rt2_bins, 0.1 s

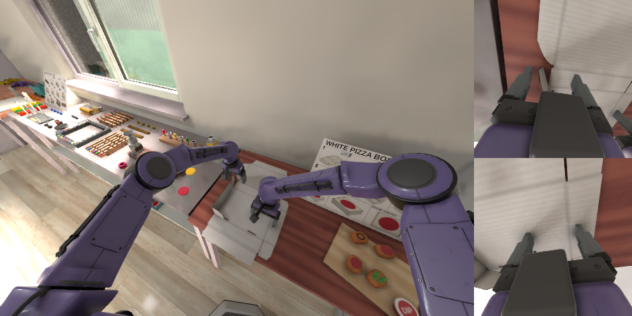R 471 -66 15, 1 0 -100, -38 -93 0, 86. L 660 74 42, 14 -17 -98, -39 -91 10, 80. Base. Camera 129 9 667, 73 9 -67, 12 -99 0

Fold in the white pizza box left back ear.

0 128 128 128 128 128 128 24 126 121 127 127 132 127 57 128 128 128
